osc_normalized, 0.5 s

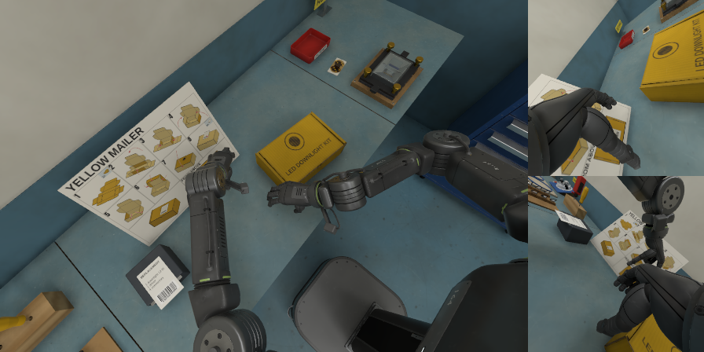R 480 -33 129, 14 16 -98, 87 45 20, 62, tips 12 2 104, 18 76 106, 3 76 106, -11 77 102, -23 79 90. L 668 -9 136, 3 -4 -100, -64 77 -5, 81, tips 13 10 103, 19 -88 104, 5 -89 106, -9 -34 56, -18 -33 50. Base. Camera 386 126 800, 27 -26 -93, -74 -67 -3

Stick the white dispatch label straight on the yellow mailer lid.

[-0.001, 0.004, 0.001, 0.000, 0.000, 0.000, -0.53, 0.000, 0.000, 0.000, 0.000, 0.000, 0.000, 0.000, 0.000, 0.000, 0.000, 0.000, 0.000, 0.000, 0.000, 0.000, -0.313, 0.624, 0.115, -0.160, -0.327, 0.357, -0.08, 0.001, -0.123, 0.005, 0.000, 0.132, 0.005, -0.001, 0.125, 0.000, 0.000, 0.000, 0.000, 0.000, 0.000, 0.000, 0.000, 0.000, 0.000]
